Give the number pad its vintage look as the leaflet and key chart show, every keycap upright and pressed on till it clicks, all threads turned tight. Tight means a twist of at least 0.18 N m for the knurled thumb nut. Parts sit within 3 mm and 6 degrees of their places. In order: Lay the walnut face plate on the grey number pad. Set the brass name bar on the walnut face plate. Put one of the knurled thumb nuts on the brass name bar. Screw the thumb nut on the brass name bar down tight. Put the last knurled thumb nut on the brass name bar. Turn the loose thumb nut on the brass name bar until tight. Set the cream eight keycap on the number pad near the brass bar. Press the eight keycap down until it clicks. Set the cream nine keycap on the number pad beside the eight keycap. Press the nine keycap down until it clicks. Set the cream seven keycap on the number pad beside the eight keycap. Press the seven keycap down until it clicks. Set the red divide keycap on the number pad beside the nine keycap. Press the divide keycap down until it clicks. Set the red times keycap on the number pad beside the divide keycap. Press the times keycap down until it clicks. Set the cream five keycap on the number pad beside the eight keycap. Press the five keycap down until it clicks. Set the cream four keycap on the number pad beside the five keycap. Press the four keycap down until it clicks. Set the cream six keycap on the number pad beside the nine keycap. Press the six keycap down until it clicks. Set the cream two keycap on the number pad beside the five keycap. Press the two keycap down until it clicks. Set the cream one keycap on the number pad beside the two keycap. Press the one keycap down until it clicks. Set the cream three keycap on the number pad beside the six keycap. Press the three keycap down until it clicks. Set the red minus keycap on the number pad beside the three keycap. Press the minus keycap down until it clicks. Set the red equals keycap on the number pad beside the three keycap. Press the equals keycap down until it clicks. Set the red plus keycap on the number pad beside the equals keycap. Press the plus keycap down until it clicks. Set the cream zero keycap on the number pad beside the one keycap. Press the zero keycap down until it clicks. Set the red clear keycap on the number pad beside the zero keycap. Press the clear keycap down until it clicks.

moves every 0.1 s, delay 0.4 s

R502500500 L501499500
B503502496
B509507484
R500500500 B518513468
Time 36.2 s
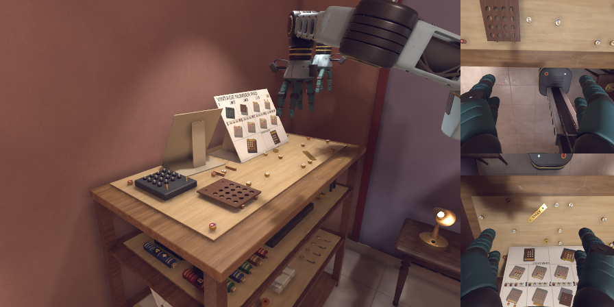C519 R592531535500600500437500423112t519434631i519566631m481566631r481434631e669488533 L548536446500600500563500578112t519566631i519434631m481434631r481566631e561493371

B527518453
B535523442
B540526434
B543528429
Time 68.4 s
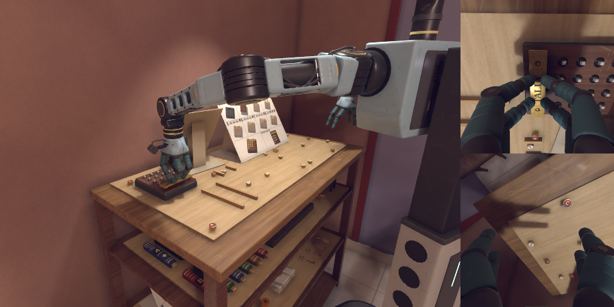C519 R633574566494599514409500458112t519434631i519566631m481566631r481434631e708504535 L458591450500600501423499564007t518512630i519489630m481489629r481512629e509513397

L503498500
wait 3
L502501500
L502503500
L502504499
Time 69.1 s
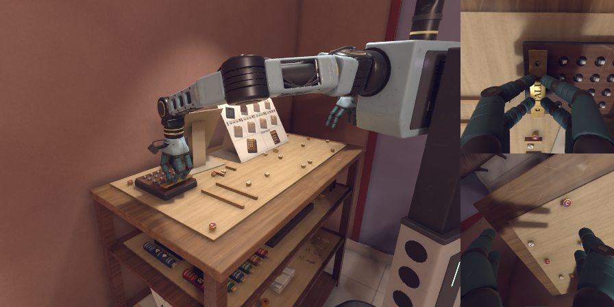C519 R633574566494599514409500458112t519434631i519566631m481566631r481434631e708504535 L458591450500600501423499564007t518512630i519489630m481489629r481512629e509513396

L502504499
hold
hold
hold
hold
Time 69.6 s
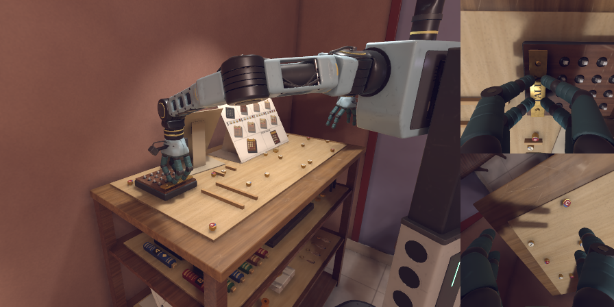C519 R633574566494599514409500458112t519434631i519566631m481566631r481434631e708504535 L458592450500600501423499564007t518512630i519489630m481489629r481512630e509513397

L502499500t500492496i500513494m500512494r500487494
Lt500498499i500504498m500504498r500495498
Lt500505501i500494501m500494501r500504501
Lt500508502i500491502m500491502r500507502
Lt500509502i500489502m500489502r500509502
Lt500507501i500493501m500493501r500506501
Lt500502500
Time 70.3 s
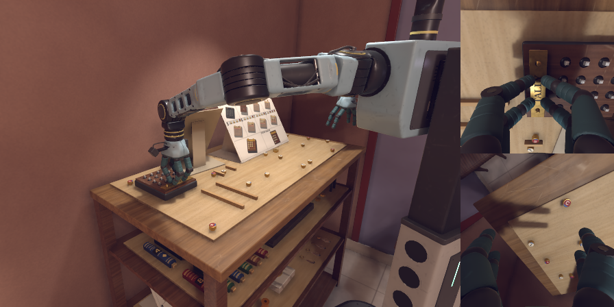C519 R633574566494599514409500458112t519434631i519566631m481566631r481434631e708504535 L458593450500600501423499564007t518513630i519489630m481489629r481513630e509513397

R501499499
L501498499t500499500
L501497499
L501492499t500499500
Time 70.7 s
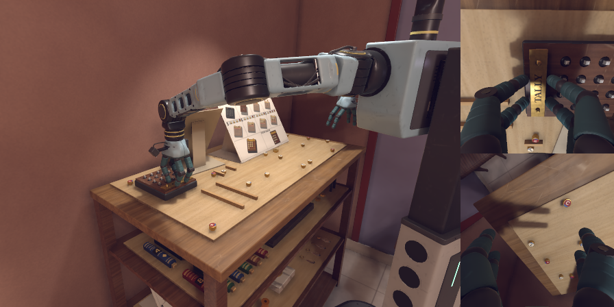C519 R633574566494599514409500458112t519434631i519566631m481566631r481434631e708504535 L458593450500600501423499564025t518521631i519480631m481480631r481520631e509513397

L501484500
L501478500
L502476499
L502480500
L502487499
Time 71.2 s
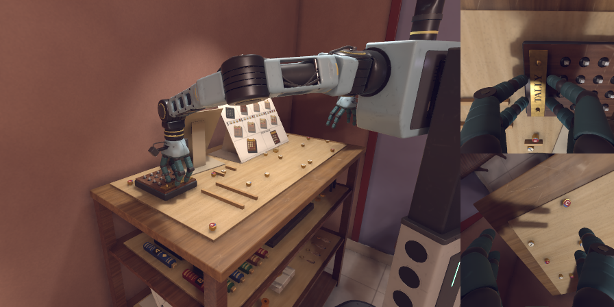C519 R633573566494599514409500458112t519434631i519566631m481566631r481434631e708504535 L458592450500600501423499564025t518521631i519480631m481480631r481520631e509513397

hold
hold
hold
L511496508501507501500t500506500i500495500m500495500r500506500
